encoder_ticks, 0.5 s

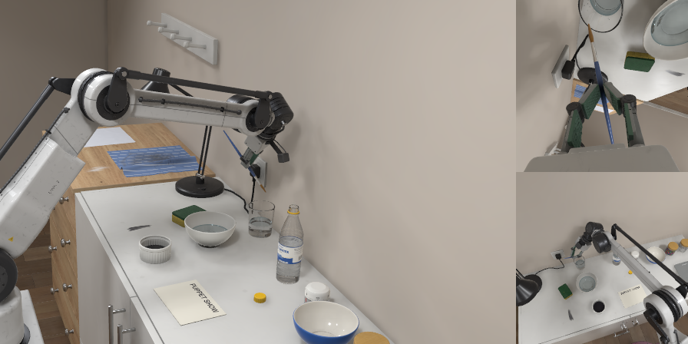R joints -14 41 103 36 83 70, 801 339 225, -1 60 -80, -86 -41 -30, 8. Torso joints 258. Camera -18 -1390 925, 41 84 -36, 91 -42 6
1892,2517,3223,2460,2988,2850,8,258

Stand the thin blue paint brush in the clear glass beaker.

1892,2527,3220,2469,2989,2862,0,258
